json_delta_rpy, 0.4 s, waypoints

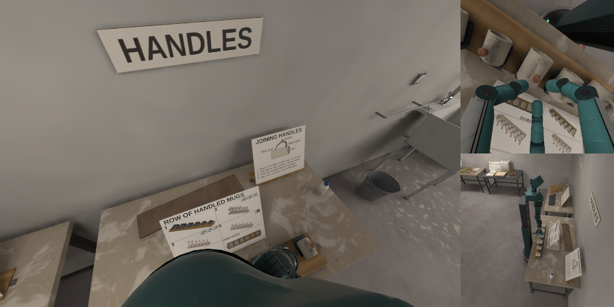R 122 -198 183, 2 4 -100, -2 100 4, 31, tips 0 -24 153, 21 12 152, -20 12 152. Base. Head -22 48. Camera 103 -30 892, 62 -25 -74, -37 -93 0

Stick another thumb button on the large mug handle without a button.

{"arm": {"position": {"x": 116.2, "y": -96.6, "z": 42.4}, "rotation": {"roll": 9.9, "pitch": -4.0, "yaw": -16.6}, "grip": 0.20, "index": {"index_x": -0.9, "index_y": -0.2, "index_z": 0.0}, "middle": {"middle_x": 0.5, "middle_y": -0.5, "middle_z": 0.0}}, "base": {"forward": 0.1, "left": 0.0, "turn_left": 0.0}}
